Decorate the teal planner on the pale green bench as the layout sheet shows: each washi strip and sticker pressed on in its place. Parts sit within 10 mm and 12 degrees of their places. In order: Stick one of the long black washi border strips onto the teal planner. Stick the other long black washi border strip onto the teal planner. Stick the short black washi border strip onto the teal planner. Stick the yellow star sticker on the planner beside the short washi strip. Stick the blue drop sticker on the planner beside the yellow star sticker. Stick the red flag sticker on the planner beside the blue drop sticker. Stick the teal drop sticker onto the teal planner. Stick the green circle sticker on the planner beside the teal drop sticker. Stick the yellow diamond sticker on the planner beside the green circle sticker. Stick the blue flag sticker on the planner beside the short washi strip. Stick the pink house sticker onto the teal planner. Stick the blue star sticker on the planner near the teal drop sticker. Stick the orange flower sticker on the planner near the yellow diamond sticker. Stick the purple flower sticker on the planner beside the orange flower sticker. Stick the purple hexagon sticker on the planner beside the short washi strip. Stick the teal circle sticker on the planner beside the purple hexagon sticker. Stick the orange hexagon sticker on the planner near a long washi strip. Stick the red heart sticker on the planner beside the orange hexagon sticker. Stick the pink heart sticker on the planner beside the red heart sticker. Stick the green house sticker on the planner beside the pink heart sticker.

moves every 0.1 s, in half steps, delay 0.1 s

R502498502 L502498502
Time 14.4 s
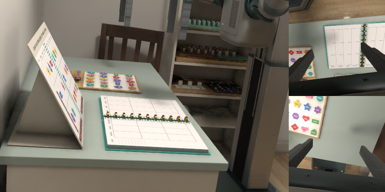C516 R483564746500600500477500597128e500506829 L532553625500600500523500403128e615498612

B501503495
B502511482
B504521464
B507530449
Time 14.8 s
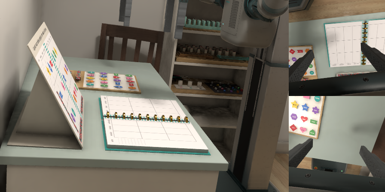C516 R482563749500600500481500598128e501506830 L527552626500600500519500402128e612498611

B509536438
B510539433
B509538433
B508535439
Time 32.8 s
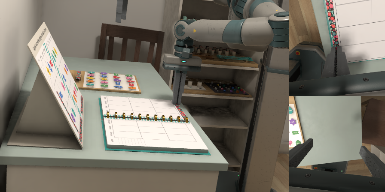C516 R478563771500600500512500599128e521506843 L541615632500600500401500486003e610533584

L496486550
L496502546
L499516528
L501518508
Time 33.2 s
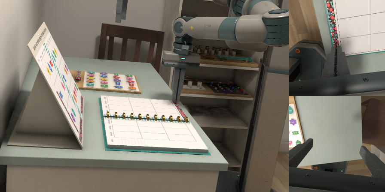C516 R478564771500600500512500599128e522506843 L540613638500600500401500486003e604531584

hold
hold
hold
hold
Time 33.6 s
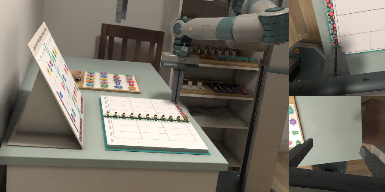C516 R478563771500600500512500599128e521506843 L540615639500600500401500486003e603530584

L502486500
L496464503500502500500
L466444512
L433438524
L401454534
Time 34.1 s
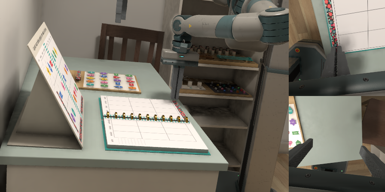C516 R478564770500600500512500599128e521506843 L538611639500600500401500487003e602530584

L382474540500500500523
L376490541
L376496541e362458542
L376498541500502502500e369456549
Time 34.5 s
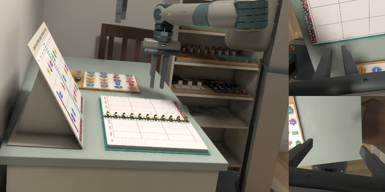C516 R478564771500600500512500599128e522506843 L519605645500600500401500487026e580523587

L376496541e372464555
L374496541e380472560
L374496541e385480565
L376498541e391480571
